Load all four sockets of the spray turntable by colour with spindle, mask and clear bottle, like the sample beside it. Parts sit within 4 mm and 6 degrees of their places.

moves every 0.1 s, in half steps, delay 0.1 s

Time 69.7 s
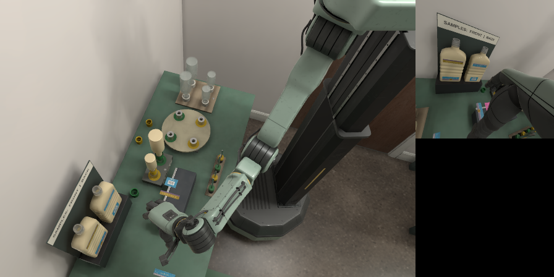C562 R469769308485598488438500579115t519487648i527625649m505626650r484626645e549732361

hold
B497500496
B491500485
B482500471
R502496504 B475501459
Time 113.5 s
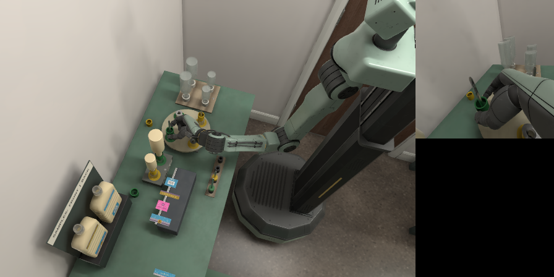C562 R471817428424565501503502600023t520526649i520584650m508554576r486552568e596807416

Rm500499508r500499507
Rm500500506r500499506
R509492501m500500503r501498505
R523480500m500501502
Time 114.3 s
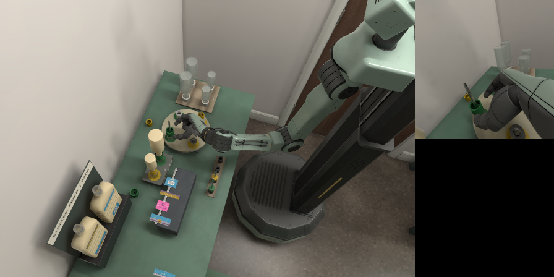C562 R479811427424565501502502600030t519522649i519590650m508553589r487548579e602808417

R578502441501494502500
R583508437501492502500
R587512440501490502500
R591516445501486502500
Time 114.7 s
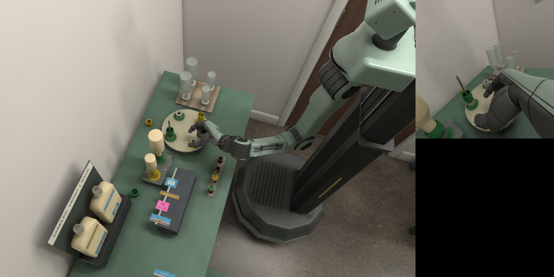C562 R496810415423563497497501600030t519522649i519590650m508552589r487548579e615809420

R589520446499482503500
R586524445499480503500
R577528437501478502500
R563534430501478502500
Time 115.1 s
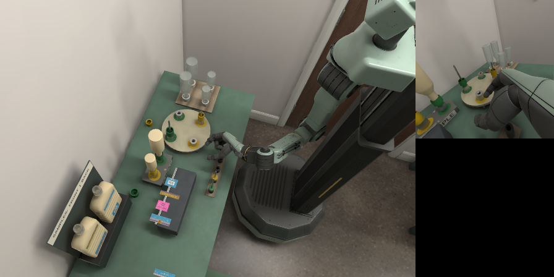C562 R516814402422562488485500599030t519522649i519590650m508552590r487548579e629808432

R550534428500480500500
R538530437498484501500
R526522450498490501500
R514518463500494500500
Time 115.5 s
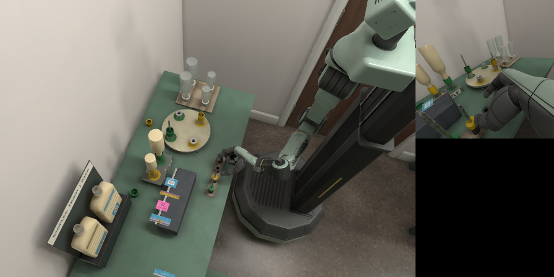C562 R527821387423560478472500596030t519522649i519590650m508552590r487548579e629806441

R506512476
R501506491499498498500
hold
R501500502
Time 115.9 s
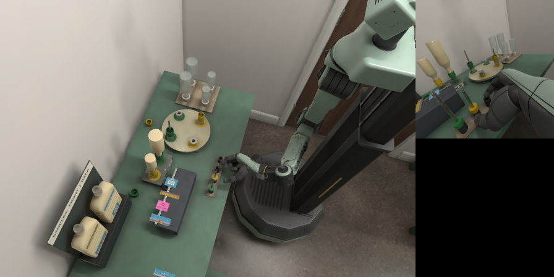C562 R529823381424560476469500595030t519522649i519590650m508552590r487548579e627807440

Ri500499500
R492504496t500504500i500496500
R480510492t500505500i500495500
R471514490t500505500i500495500
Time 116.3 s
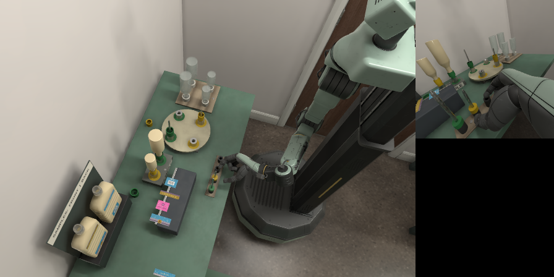C562 R529824381424561475469500595029t519523649i519589650m508552590r487548579e627807440

R469516490t500505500i500495500
R473514491t500504500i501494500
R481512494t500504500i501494500
R489506498t500505500i501494500
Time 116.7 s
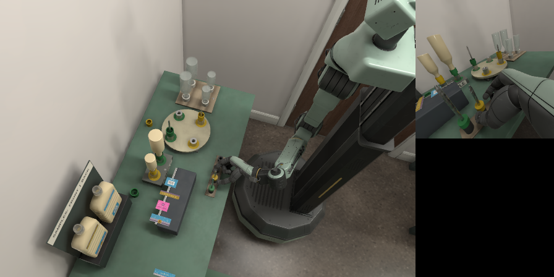C562 R522827379424561476469500595019t519529649i520583650m508552590r487548579e625808435

R497502499t500505500i500495500
R500500500500498500500t500505500i500495500
R500500500t500502500i501495500
Ri500498500
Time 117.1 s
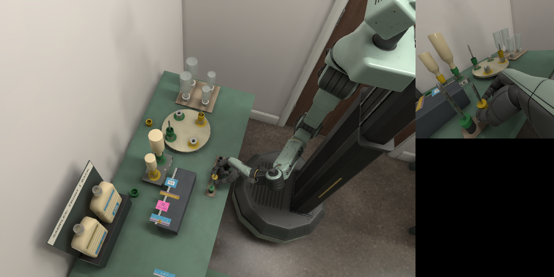C562 R521828379424561475469500595012t520534649i521577650m508552590r487548579e625808434

Rt500507498i501494498m500500499r500500499
R500500500500498500500t501513496i502488496m500499496r500500496
Rt501516495i502485495
Rm500500496r500500496
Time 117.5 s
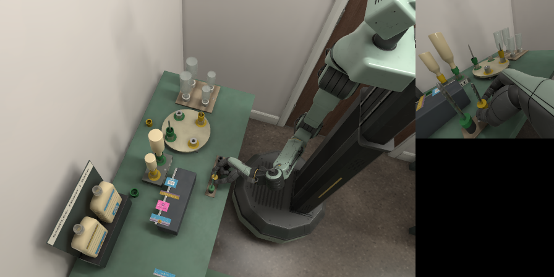C562 R521828378425561474468500595009t520535649i521575650m508552588r487548578e625808434

Rt501515496i502485495m500500496r500500497
Rm500500496r500500497
R500488500t502515496m500500496r500500497
R500472500m500500496r500501497
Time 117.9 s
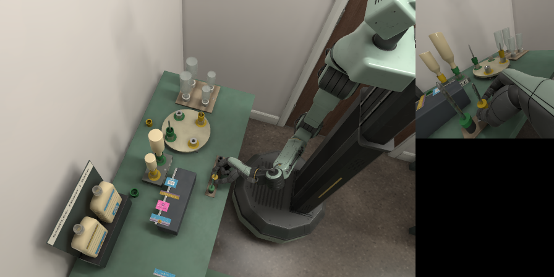C562 R521828378425561474468500595009t519536648i521574650m508552583r487548573e625808435

R499464503
R496464506500502500500m500500496r500501497
R488468519500506500500
R478476538500510500500
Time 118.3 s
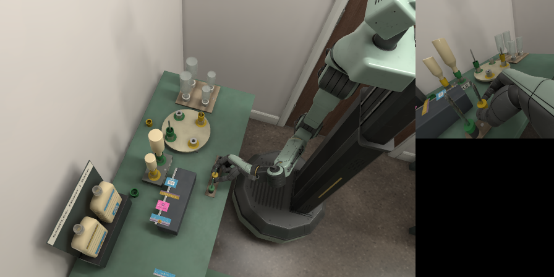C562 R521821379425561475468500595009t520535648i521574650m508552579r487549570e625808433

R469480554501516502500m500502499r499502499
R459476568501522502500
R457478574500528500500
R458482571502530499500
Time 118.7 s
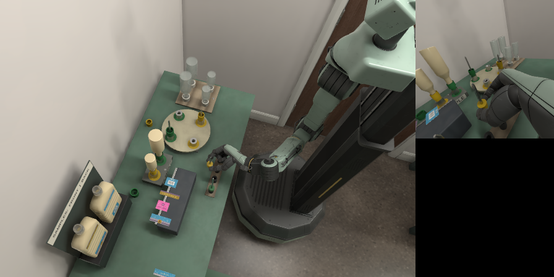C562 R514816391422561483479500598009t520535648i521574650m508554576r486551568e625809430

R456488572502530499500
R456492576501530502500
R460496570501526502500
R465498560502520499500
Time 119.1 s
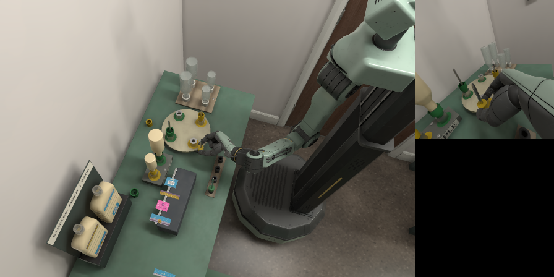C562 R504813408421561501501500600010t520535648i521574650m508554576r486552568e619809423

R474500546502512499500
R482502532501508502500
R489502517
hold
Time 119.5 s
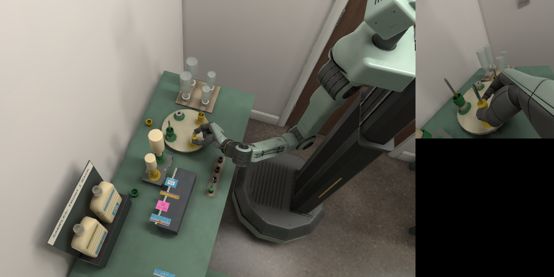C562 R498813419421561509511500599010t520535648i521574650m508554576r486552568e615809420

R500500500
hold
hold
R500502500
R499508498499500498500
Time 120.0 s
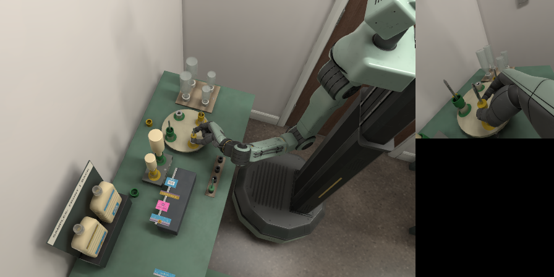C562 R497813420421561510512500599010t520535648i521574650m508554576r486552568e614809420

R499514498
R500516500
R500518500
R500522500
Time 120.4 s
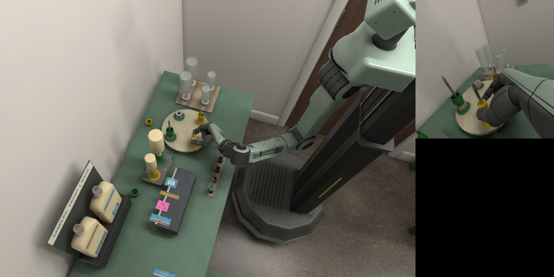C562 R497817420422561509512500599010t520535648i521574650m508554576r486552568e615809420

R500522500
R502522499
R502518499
R500512500
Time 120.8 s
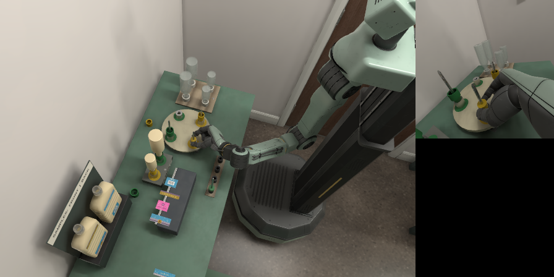C562 R497822420421561510512500599010t519535648i521574650m508554576r486552568e616809421

R500508500
R500506500499500498500
hold
hold
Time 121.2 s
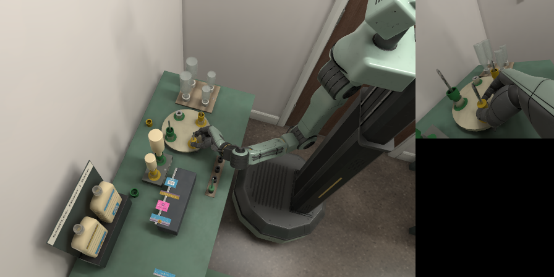C562 R497822420421561509512500599010t520535648i521574650m508554576r486552568e616809421

R500504500t501511497i501490497
Rt500503499i500497499
Rt500499500i500501500
hold
Rt500499500i500501500
Rt500499500
Rt500497500i499503500
Rt500493500i499509500m500500502r500498504
Rt499492500i498510500m500498508r500499506
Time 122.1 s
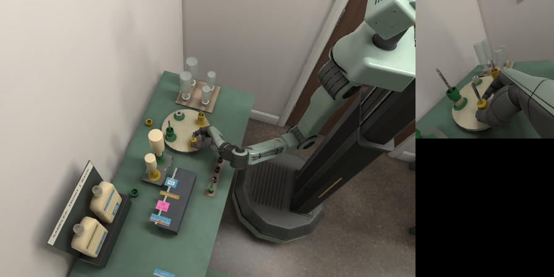C562 R497823420422562509512500599015t520532648i521578650m508554576r486552568e616809421

Rt499496500i499507500m500500507r500499506
R502498499t499500500i500501500m499500507r500499506
R515490499t500498500i500502500m500500503r500499505
R531482497500498500500t500494500i500505500m500500503r501499505
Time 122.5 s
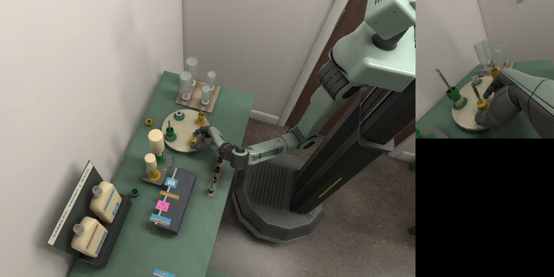C562 R498822420422562509512500599024t519527649i520586650m508553585r486549576e616809421

R539472501m500500503
R538460510501496497500t500496500
R525444527500492496500m500499503
R508432544502488495500
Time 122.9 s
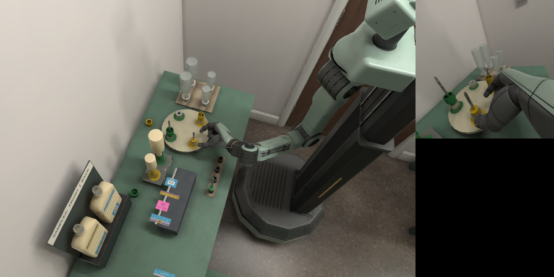C562 R506815421423563507509500600032t519521648i519591650m508553588r487549580e621809424

R489428557502486493500
R472432564501484491500
R453450564503482490500
R437470562503480490500
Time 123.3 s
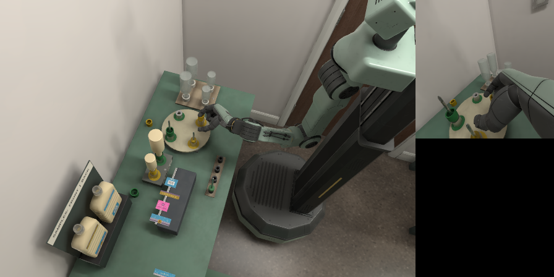C562 R502800433426568498497499600032t519521648i519592650m508552590r487549580e621809422

R423492558503478490500
R412514552505478490500
R409532542504478488500
R409546536502478489500
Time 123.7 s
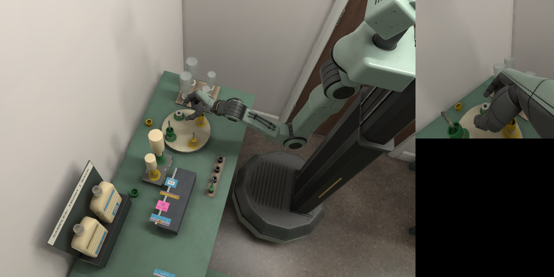C562 R485800445434574488479498598032t519521648i519592650m508552590r487549580e606809421

R412556528502478489500
R415562525503480490500
R421564523503482490500
R424566520503484490500
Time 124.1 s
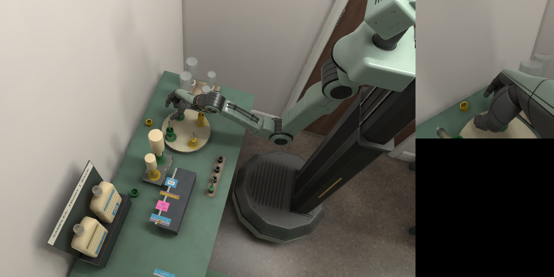C562 R466813451444580479463499593032t519521648i519592650m508552590r487549580e592807424

R433560514502488493500
R446552509500492496500
R460538502501494497500
R473526495499496498500
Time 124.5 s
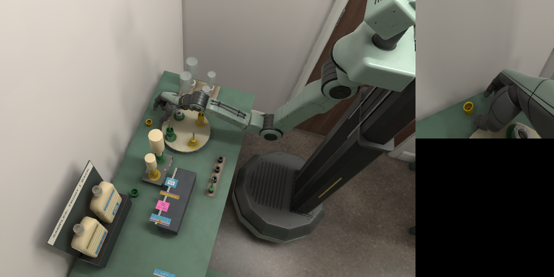C562 R453825454450583475454500589032t519521648i519592650m508552590r487549580e581803427

R485516493
hold
hold
hold
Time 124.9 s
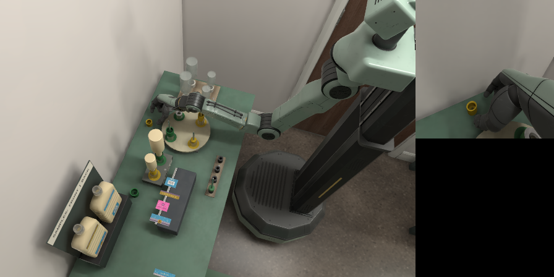C562 R450827453451583474453500588032t519520648i519592650m508552590r487549580e578802428

R489510493t500503500i500497500
R476520487t500505500i500495500
R471524485t500505500i500495500
R474524486t500504500i500495500
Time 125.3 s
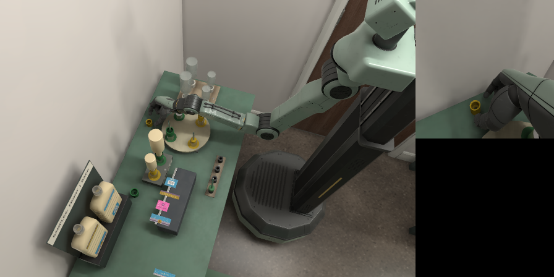C562 R447830451451583474453500588027t519524649i520588650m508552590r487549580e576801427

R481520488t500504500i500495500
R486512490i500495500
R492508496t500504500i501495500
Rt500504500i501495500
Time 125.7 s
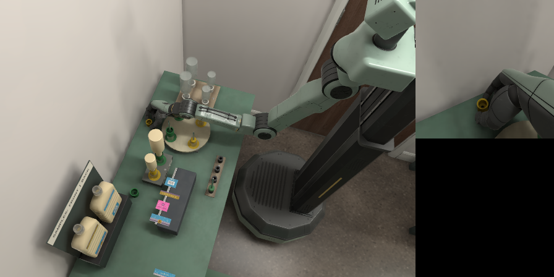C562 R443834449451583474453500588020t519528649i520583650m508552590r487549580e573800427

R501500502500498500500t500504500i501495500
Rt500504500i500495500
Rt500504500i500495500
Rt500501500i500499500
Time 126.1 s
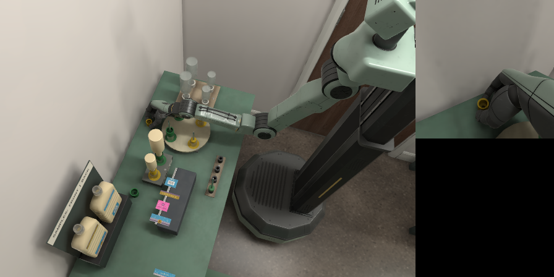C562 R443834449451583473452500588014t520532649i521578650m508552590r487549580e573800427

Rt500506498i501494498m500500499r500500499
Rt501512497i502488496m500499496r500500496
Rt501515496i502485495
Rm500500496r499500496
R500498500t502515496m500500496r499500497
